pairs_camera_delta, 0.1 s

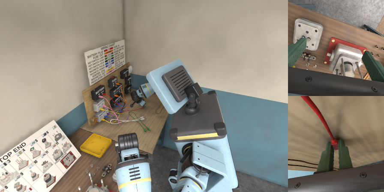R -2 107 1470, 39 52 76, -68 -40 61, 11. L -68 354 649, -4 86 52, -27 49 -83, 110. Base. Camera 870, 4 -85 -52

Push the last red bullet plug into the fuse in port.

R: position x=+0 y=-26 z=-17 rotation rx=-0.1 ry=-1.4 rz=-1.1 grip=-11 | L: position x=+0 y=-1 z=+0 | base forward=+0 left=+0 turn_left=+0.0
